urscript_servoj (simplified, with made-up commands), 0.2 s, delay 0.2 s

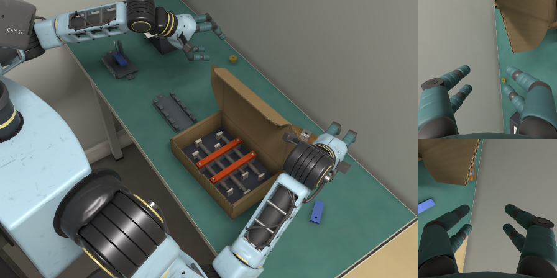R joints 11 18 12 119 25 -79 -5, 567 -337 1017, 79 5 -61, 61 4 79, 54, tips 19 -35 131, 19 35 131, -19 35 131, -19 -35 131. L joints 59 39 -58 100 45 -56 28, 639 97 1043, 70 -36 -61, -55 27 -79, 54, tips 18 36 132, 19 -35 131, -19 -35 131, -19 35 131. Torso joints 733. Base. Camera -49 -508 1777, 47 42 -78, 66 -75 -1
right: servoj([0.1842, 0.3151, 0.2171, 2.0691, 0.4344, -1.3802, -0.0815])
right: rq_move(133)
right: set_thumb([0.019, -0.035, 0.131])
right: set_index([0.019, 0.035, 0.131])
right: set_middle([-0.019, 0.035, 0.131])
right: set_ring([-0.019, -0.035, 0.131])
left: servoj([1.0215, 0.6838, -1.0056, 1.7402, 0.7854, -0.9825, 0.4947])
left: rq_move(131)
left: set_thumb([0.018, 0.036, 0.132])
left: set_index([0.019, -0.035, 0.131])
left: set_middle([-0.019, -0.035, 0.131])
left: set_ring([-0.019, 0.035, 0.131])
set_torso([0.733])
set_base([0.000, 0.000, 0.0000])

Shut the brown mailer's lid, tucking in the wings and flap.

right: servoj([0.1825, 0.3150, 0.2179, 2.0705, 0.4349, -1.3795, -0.0818])
right: rq_move(132)
left: servoj([1.0003, 0.6304, -1.0280, 1.6318, 0.7517, -0.9147, 0.4670])
left: rq_move(130)
set_base([0.000, 0.000, 0.0002])
